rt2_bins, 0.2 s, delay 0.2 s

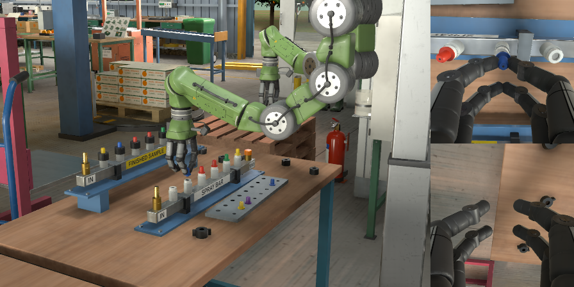R 432 -496 205, 0 0 -100, 0 100 0, 28, tips 18 -22 147, 18 21 147, -18 21 147, -18 -21 147. L 511 170 128, 0 0 -100, 17 99 0, 7, tips 18 12 146, 18 -11 146, -18 -4 146, -18 6 146. Base. Camera -148 1669 633, 34 -91 -26, -94 -35 0

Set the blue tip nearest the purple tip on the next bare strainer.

0 128 128 128 128 128 128 199 128 128 128 128 128 128 128 128 128 128 128 128 128 128 124 128 128 128 255 128 128 128 128 128 128 128 128 128 128 128 128 128 128 128
